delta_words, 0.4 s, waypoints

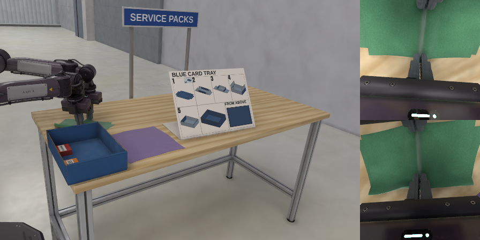R -405 507 1155, 3 97 23, 99 0 -13, 2. L -391 509 1249, 0 100 0, -99 0 14, 2. Base. Camera 533, 2 37 93, 100 -7 0

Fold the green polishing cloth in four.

R left 2 down 3 near 11 tipaway 0 open 1 L left 1 down 3 near 10 ccw 1 close 2 B500500500
